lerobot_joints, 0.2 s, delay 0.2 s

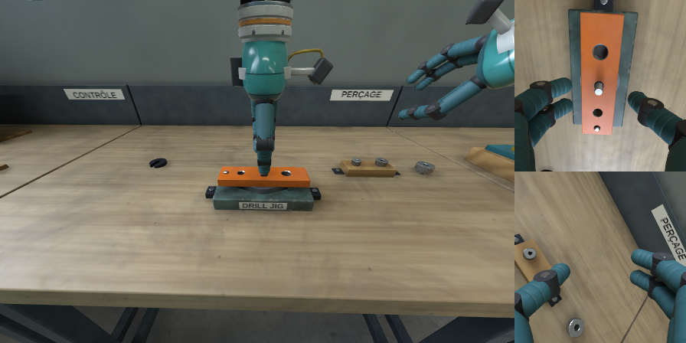R joints 51 86 -49 122 -135 41 -88, 540 -290 1014, 78 22 -58, 61 -47 64, 60, tips 0 -39 145, 12 38 146, -12 38 146. L joints 84 27 -63 88 -102 96 -106, 452 -11 940, 3 -2 -100, -100 3 -3, 55, tips 0 36 146, 12 -36 147, -12 -35 147. Torso joints 486. Base. Head 0 32. Camera 198 0 1064, 85 0 -53, 0 -100 0
{"right_j1.pos": 50.8, "right_j2.pos": 86.3, "right_j3.pos": -48.8, "right_j4.pos": 121.7, "right_j5.pos": -134.8, "right_j6.pos": 40.8, "right_j7.pos": -87.6, "right_grip.pos": 47, "right_thumb_x.pos": 0.0, "right_thumb_y.pos": -39.0, "right_thumb_z.pos": 144.9, "right_index_x.pos": 11.5, "right_index_y.pos": 38.0, "right_index_z.pos": 146.1, "right_middle_x.pos": -11.5, "right_middle_y.pos": 37.8, "right_middle_z.pos": 146.2, "left_j1.pos": 83.8, "left_j2.pos": 27.1, "left_j3.pos": -63.3, "left_j4.pos": 88.2, "left_j5.pos": -101.5, "left_j6.pos": 95.5, "left_j7.pos": -106.3, "left_grip.pos": 44, "left_thumb_x.pos": 0.0, "left_thumb_y.pos": 36.5, "left_thumb_z.pos": 145.5, "left_index_x.pos": 11.5, "left_index_y.pos": -35.6, "left_index_z.pos": 146.9, "left_middle_x.pos": -11.5, "left_middle_y.pos": -35.4, "left_middle_z.pos": 146.8, "t1.pos": 485.9, "forward.pos": 0.0, "left.pos": 0.0, "turn_left.pos": 0.0, "pan.pos": 0.0, "tilt.pos": 32.0}

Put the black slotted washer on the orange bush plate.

{"right_j1.pos": 50.8, "right_j2.pos": 86.4, "right_j3.pos": -48.8, "right_j4.pos": 121.7, "right_j5.pos": -134.7, "right_j6.pos": 40.8, "right_j7.pos": -87.5, "right_grip.pos": 48, "right_thumb_x.pos": 0.0, "right_thumb_y.pos": -38.7, "right_thumb_z.pos": 144.9, "right_index_x.pos": 11.5, "right_index_y.pos": 38.3, "right_index_z.pos": 146.2, "right_middle_x.pos": -11.5, "right_middle_y.pos": 38.1, "right_middle_z.pos": 146.2, "left_j1.pos": 83.8, "left_j2.pos": 27.1, "left_j3.pos": -63.3, "left_j4.pos": 88.1, "left_j5.pos": -101.5, "left_j6.pos": 95.5, "left_j7.pos": -106.3, "left_grip.pos": 100, "left_thumb_x.pos": 0.0, "left_thumb_y.pos": 74.9, "left_thumb_z.pos": 145.3, "left_index_x.pos": 11.5, "left_index_y.pos": -73.2, "left_index_z.pos": 146.8, "left_middle_x.pos": -11.5, "left_middle_y.pos": -72.6, "left_middle_z.pos": 146.6, "t1.pos": 485.9, "forward.pos": -0.2, "left.pos": 0.1, "turn_left.pos": 0.0, "pan.pos": 0.0, "tilt.pos": 31.9}
